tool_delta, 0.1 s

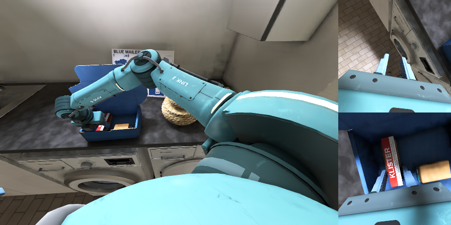R -335 439 358, -1 93 38, 100 -2 9, 42. L -465 357 50, -32 90 29, 66 -1 75, 33. Base. Head -43 44. Camera 481, 0 69 72, 100 0 0

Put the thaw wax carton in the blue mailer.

R509503479500500500500 L500500500 B500500500
